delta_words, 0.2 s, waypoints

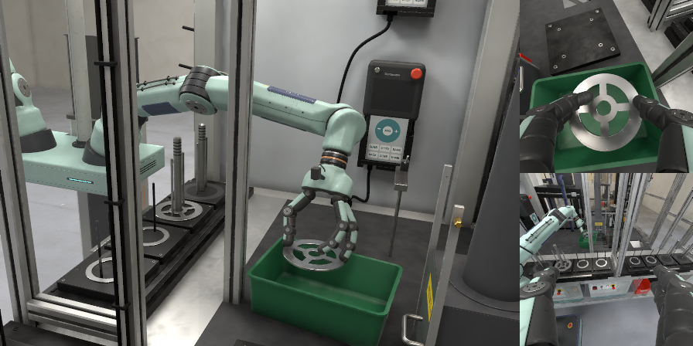R -762 104 1077, 79 49 -37, -43 1 -90, 152, tips 0 -92 177, 15 90 178, -15 90 178. L 138 486 908, -23 85 -48, -86 5 51, 84, tips 0 56 177, 15 -31 175, -15 -70 178. Camera 596, 2 34 94, 100 -5 0

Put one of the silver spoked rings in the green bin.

R right 0 L down 35 near 1 tipaway 0 close 15t500476497i500500500m500533499
